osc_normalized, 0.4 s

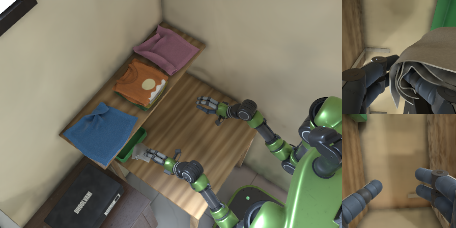R 579 -183 1000, 96 26 -4, 4 0 100, 40, tips 0 -30 145, 12 28 146, -12 28 147. L 632 155 982, 99 11 -2, -2 0 -100, 0, tips 0 9 147, 12 -6 148, -12 -7 149. Base. Camera 187 497 2493, 29 -34 -90, -81 -58 -4

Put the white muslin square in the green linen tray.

[0.000, 0.000, 0.000, 0.000, 0.000, 0.000, 0.35, 0.000, 0.000, 0.000, 0.000, 0.000, 0.000, 0.000, 0.000, 0.000, 0.204, -0.085, 0.044, 0.004, -0.080, -0.005, 1.00, 0.000, 0.000, 0.000, 0.000, 0.000, 0.000, 0.000, 0.000, 0.000, 0.000, 0.000, 0.000]
